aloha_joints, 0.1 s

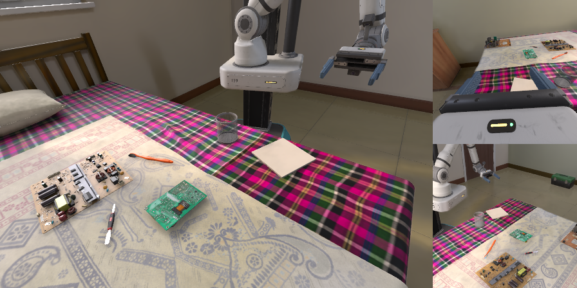R joints -78 39 124 -78 78 -17, 351 342 254, 90 -34 -27, -35 -94 -1, 110. Torso joints 317. Camera 994 228 455, -73 -35 -59, -37 92 -8
[-1.358, 0.677, 2.163, -1.354, 1.356, -0.299, 1.00, 0.317]

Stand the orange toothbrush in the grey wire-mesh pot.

[-1.238, 0.556, 2.316, -1.459, 1.166, -0.225, 1.00, 0.317]
